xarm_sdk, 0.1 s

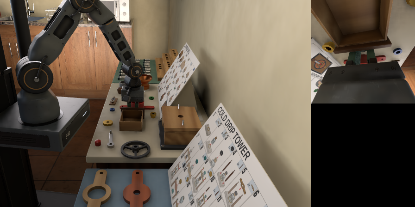R 371 217 33, 1 0 -100, -99 -11 -1, 19. Base. Camera 572 -840 547, -9 91 -41, 99 11 3
arm.set_servo_cartesian([370.5, 217.3, 32.7, -179.7, -0.1, -83.4])
arm.set_gripper_position(169)
base.move(0.0, 0.0, 0.0)

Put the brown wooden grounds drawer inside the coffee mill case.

arm.set_servo_cartesian([367.8, 214.2, 40.6, -179.7, -0.1, -81.9])
arm.set_gripper_position(0)
base.move(-0.1, 0.0, 0.0)
